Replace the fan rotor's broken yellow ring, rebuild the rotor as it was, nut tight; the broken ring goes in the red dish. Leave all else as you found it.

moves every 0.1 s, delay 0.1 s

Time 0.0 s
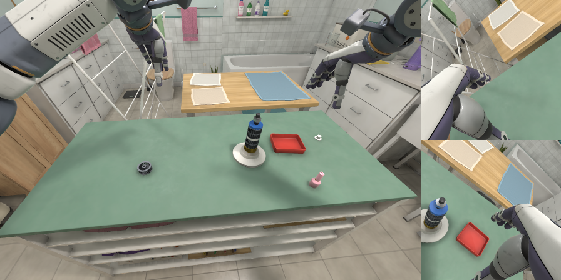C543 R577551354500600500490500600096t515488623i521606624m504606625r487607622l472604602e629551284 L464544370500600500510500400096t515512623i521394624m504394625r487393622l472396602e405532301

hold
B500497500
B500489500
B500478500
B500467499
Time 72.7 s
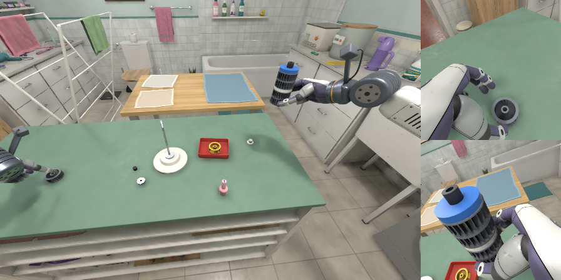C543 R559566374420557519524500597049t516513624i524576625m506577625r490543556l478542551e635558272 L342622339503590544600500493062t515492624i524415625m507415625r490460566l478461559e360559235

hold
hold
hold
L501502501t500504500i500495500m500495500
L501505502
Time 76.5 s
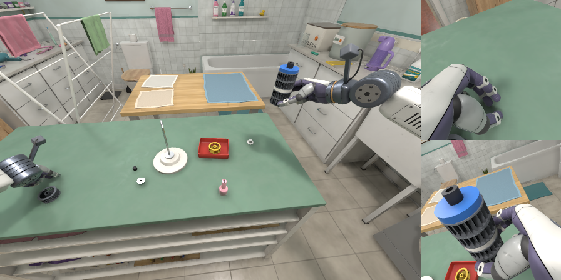C543 R558566374420557519524500597049t516513624i524577625m506577625r490543556l478542551e635558272 L342634344503590544600500493010t515468624i524444626m507443625r490460566l478461559e361562243

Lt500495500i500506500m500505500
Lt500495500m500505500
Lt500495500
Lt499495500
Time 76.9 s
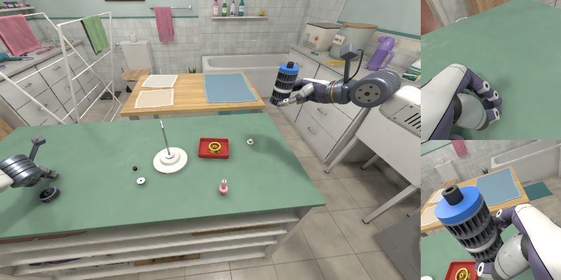C543 R558566374420557519524500597049t516513624i524577625m506577625r490543556l478542551e635558272 L342634344503590544600500493000t516463625i524449626m507449625r490460566l478461559e361562243

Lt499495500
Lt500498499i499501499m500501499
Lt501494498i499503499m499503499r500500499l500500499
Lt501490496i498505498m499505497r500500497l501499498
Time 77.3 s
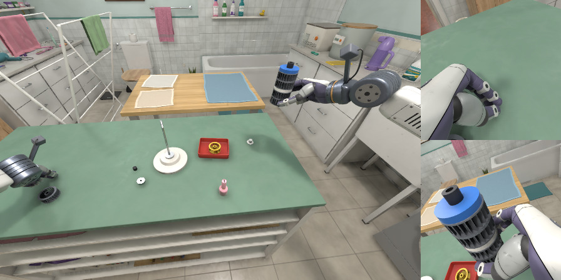C543 R558566374420557519524500597049t516513624i524577625m506577625r490543556l478542551e635558272 L342634344503590544600500493000t515460624i524450625m507449625r490460566l478461559e361562243

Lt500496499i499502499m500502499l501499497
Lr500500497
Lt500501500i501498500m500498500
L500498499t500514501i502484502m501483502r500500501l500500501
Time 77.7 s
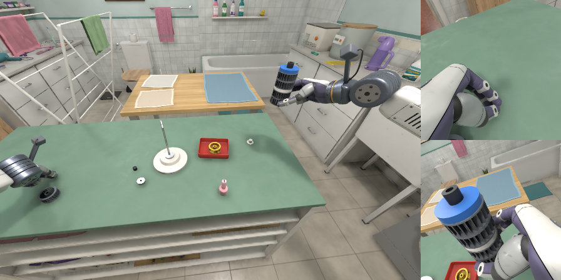C543 R558566374420557519524500597049t516513624i524577625m506577625r490543556l478542551e635558272 L342634344503590544600500493000t515459624i523450625m507450625r490460563l479460556e361562243

L500496498t500530501i501467502m500468502r500500502
L501492497t500533500i501467500m500467500l500501503
L502490496i499477498m499477498r500500502l500500502
L502487496t500511499r500500502
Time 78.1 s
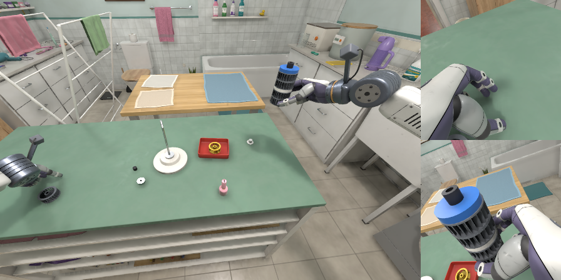C543 R558566374420557519524500597049t516513624i524577625m506577625r490543556l478542551e635558272 L342632343503590544600500493055t515488625i525418627m507418626r490460564l479461558e361562242

L501486495i499496499l500500501
L502485494m500499500
L503486492
L504488489
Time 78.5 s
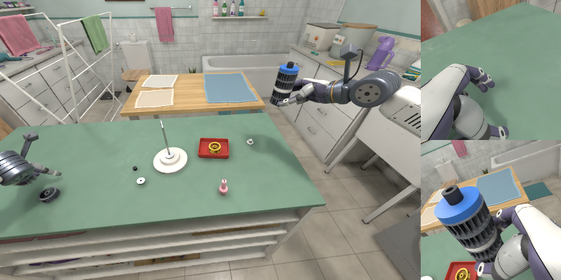C543 R558566374420557519524500597049t516513624i524577625m506577625r490543556l478542551e635558272 L343626341503590544600500493068t515495624i524412625m506411625r490460566l479461560e360560238

L504491487
L505494485
L506496484
L506498483
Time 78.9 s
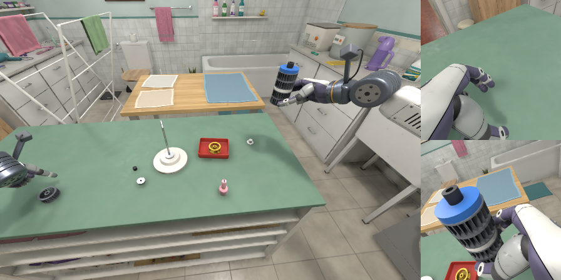C543 R558566374420557519524500597049t516513624i524577625m506577625r490543556l478542551e635558272 L345624336503590544600500493068t515495624i524411625m506411625r490460566l479461560e359559234

L506498483
L506498483
L507498483
L506498483
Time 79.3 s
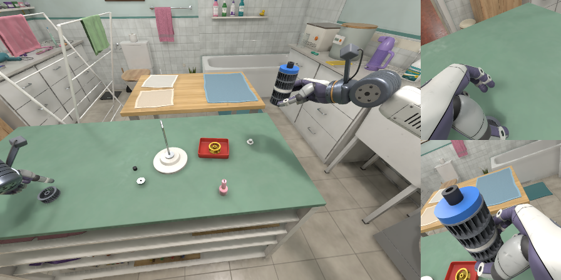C543 R558566374420557519524500597049t516513624i524577625m506577625r490543556l478542551e635558272 L347623330503590544600500493068t515495624i524411625m506411625r490460566l479461560e359557228

L506499483
L506500483
L506501484
L506502486
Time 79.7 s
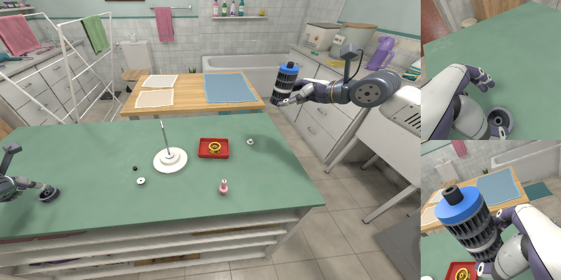C543 R558566374420557519524500597049t516513624i524577625m506577625r490543556l478542551e635558272 L350623323503590544600500493068t515495624i524411625m506411625r490460566l479461560e359555222

L505502488
L504502490
L504502493
L502502495
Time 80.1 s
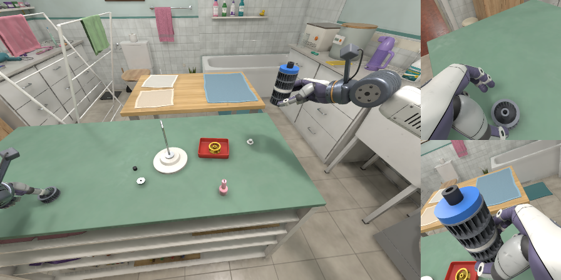C543 R558566374420557519524500597049t516513624i524577625m506577625r490543556l478542551e635558272 L351623319503590544600500493068t515495624i524411625m506411625r490460566l479461560e360555219

L501501497
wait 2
Rm501488497
hold
L500501500t500502500i500499500m500499500
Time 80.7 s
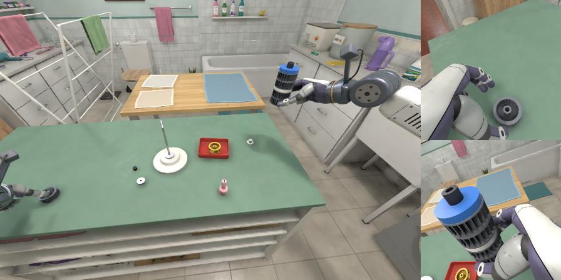C543 R558566374420557519524500597049t516513624i524576625m507577625r490543556l478542551e635558272 L352624318503590544600500493068t515495624i524411625m506411625r490460566l479461560e360554218

L500503501
L501506502t500501500
L501510505
L501515507
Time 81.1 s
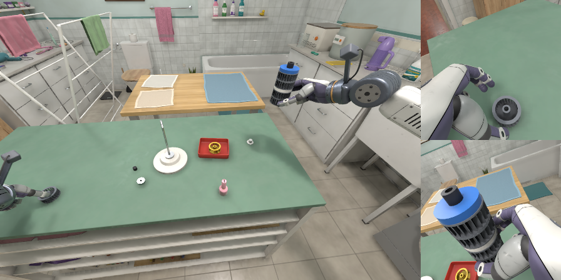C543 R558566374420557519524500597049t516513624i524576625m507577625r490543556l478542551e635558272 L352625318503590544600500493070t515496624i524411625m506411625r490460566l479461560e360555219

L500517508
L500516508
L500514507
L501512506
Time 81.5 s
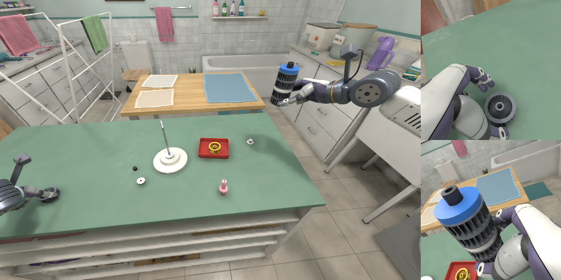C543 R558566374420557519524500597049t516513624i524576625m507577625r490543556l478542551e635558272 L352631321503590544600500493070t515496624i524411625m506411625r490460566l479461560e359556223

L501509505
L500506503
hold
L500501500
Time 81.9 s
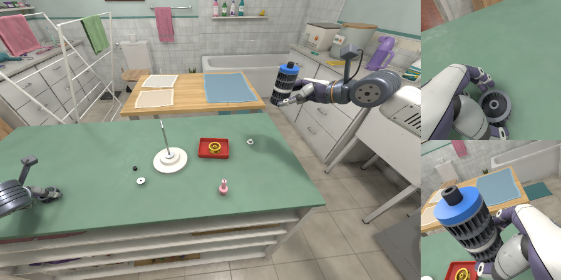C543 R558566374420557519524500597049t516513624i524576625m507577625r490543556l478542551e635558272 L352634323503590544600500493070t515496624i524411625m506411625r490460566l479461560e359558226

hold
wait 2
Lt500495500i500505500m500505500
hold
Rt502523497i498489499 Li500505500m500505500
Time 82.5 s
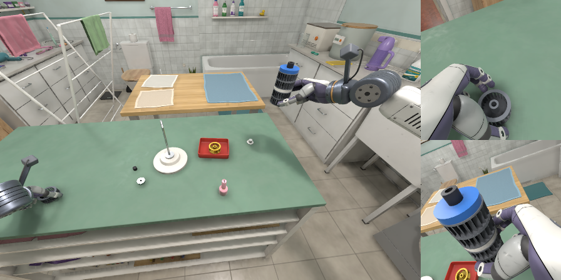C543 R558566374420557519524500597049t516513624i524576625m507577625r490543556l478542551e635558272 L352635323503590544600500493066t515494625i524413625m506413625r490460566l479461560e359558227

Lt500496500i500505500m500505500
Lt500496500i500505500m500505500
Lt500496500i500505500m500505500
Lt500496500i500505500m500505500
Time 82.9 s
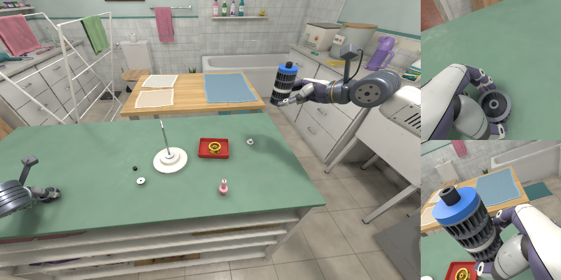C543 R558566374420557519524500597049t516513625i523576625m507577625r490543556l478542551e635558272 L352635323503590544600500493054t515489624i524419625m506419625r490460566l479461560e359558227

Lt500496500i500505500m500505500
Rt503524496i499489498m499488496 Lt500501500i500501500m500499500
Lt500495500i499501500m500501500l500500499
Lt501488499i499504499m500504499r500500497l500500497
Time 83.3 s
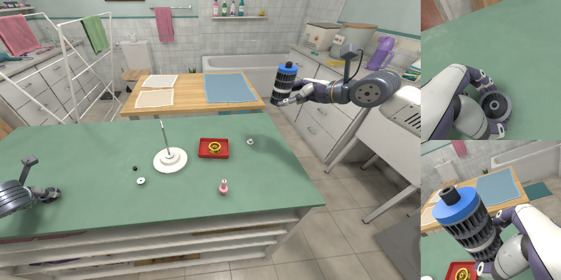C543 R558566374420557519524500597049t516513625i523576625m507577625r490543556l478542551e635558272 L352634323503590544600500493052t515489625i524422625m506421625r490460566l479461560e359558227

Lt501484498i499507499m500507498l501500497
Lt501486498r500500497
Rt501524496m500489497 Lt501485498i500509499m500508498r500500497l501499498
Lm500508499r500500497l501499498
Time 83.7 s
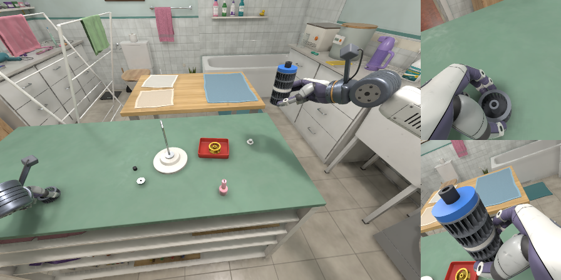C543 R558566374420557519524500597049t517513625i523576625m506576625r490543556l478542551e635558272 L352635323503590544600500493049t515486624i524422625m506422625r490460563l479461557e359558227

Lr500500497l500500498
Lr500500497l500500498
hold
L500498500r500499497l500499498
Rt500524496 L500494500
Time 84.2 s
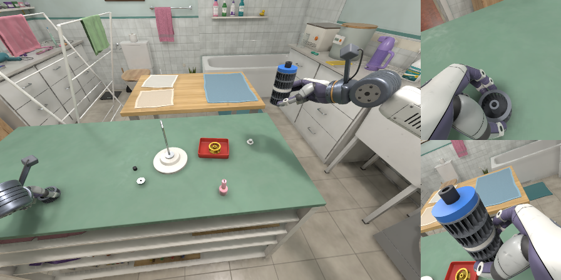C543 R558566374420557519524500597049t517513625i523576625m506576625r490543556l478542551e635558272 L352634323503590544600500493049t515486624i524423625m506422625r491460559l479460554e359558227

L502487501
L505481502500501500500r499499499l500499499
L509473504500503500500
L514466506500505500500
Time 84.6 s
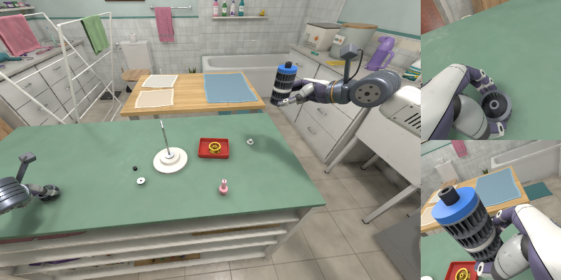C543 R558566374420557519524500597049t516513625i523576625m506577625r490543556l478542551e635558272 L353630323503590544600500493049t515486624i524423625m506422625r490459557l479459552e359557225

L520459509500506500500r500498499l500500499
L526454511500508500500
L529451513500509500500
L531449513500510500500
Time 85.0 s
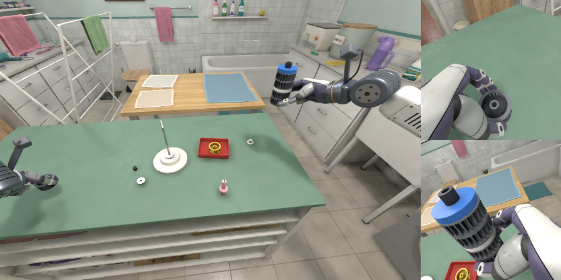C543 R558566374420557519524500597049t516513625i523576625m506577625r490543556l478542551e635558272 L360616327506590543599500485049t515486624i524423625m506422625r490457556l478458551e359556224

L532449514500510500500
L533449514500510500500
L532449514500510500500
L532450514500510500500
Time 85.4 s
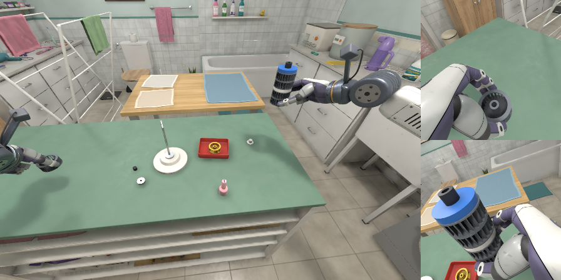C543 R558566374420557519524500597049t516513625i523576625m506577625r490543556l478542551e635558272 L373596332512590542596501473049t515486624i524423625m506422625r490457556l478459551e359555227

Re501500500 L534452515500511499500e501493526
L536458516500510499500e503491529
L539467517500510500500e504490532
L542478518500509500500
